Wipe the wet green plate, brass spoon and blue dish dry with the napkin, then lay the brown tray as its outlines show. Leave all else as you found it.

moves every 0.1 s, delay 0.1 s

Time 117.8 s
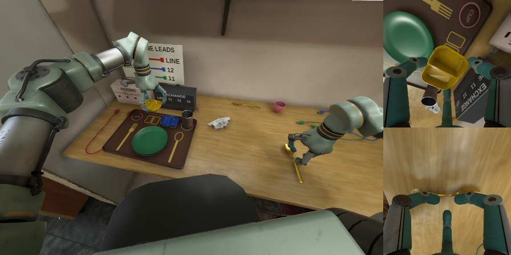C549 R611623316500600500559500580032t500476633i521512633m479512633e643561253 L451602379500600500432500573087t500553647i544475646m457475646e419545315 E491549

L484548510
L495548501
L499536499501500500500
L500520498
hold
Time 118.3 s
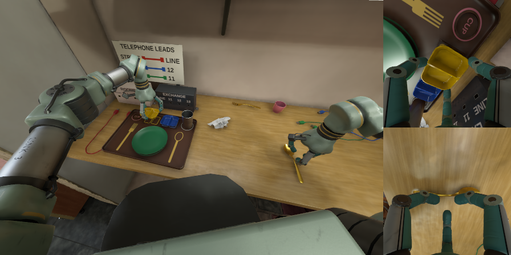C549 R611623315500600500559500580032t500476633i521512633m479512633e643561253 L445621383500600500428500569087t500553647i544475646m457475646e422556316 E491549

hold
hold
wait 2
L500504498500499500500
L500509497500498500500
L500511497500498500500
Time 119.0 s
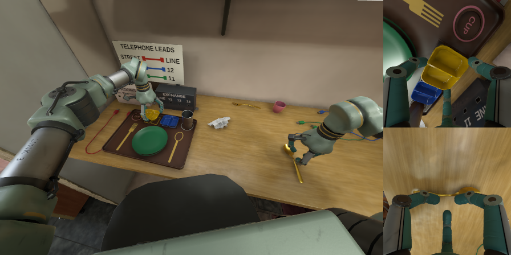C549 R611623316500600500560500580032t500476633i521512633m479512633e643561253 L445624383500600500427500569087t500553647i544475646m457475646e422559316 E491549

L500509497
L500507498501499500500
L500505498
L499503498
hold
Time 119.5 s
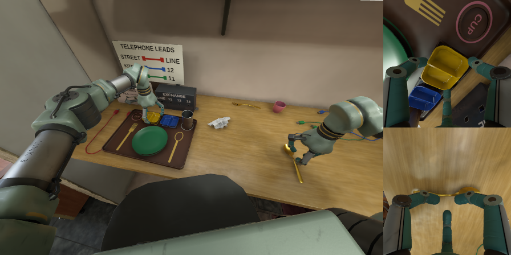C549 R611623316500600500559500580032t500476633i521512633m479512633e643561253 L445628383500600501426499568087t500553647i544475646m457475646e422561316 E491549

hold
Li489504499m509505499
hold
hold
hold
hold
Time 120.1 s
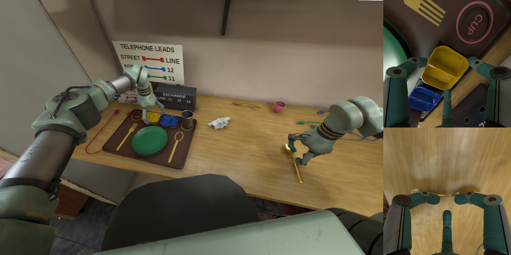C549 R611623316500600500559500580032t500476633i521512633m479512633e643561253 L445628383500600501426499568086t500553647i544475646m456476646e422561316 E491549

L500498497
hold
Li490505499m510503499
hold
hold
Lt500497500i495502500m505502500
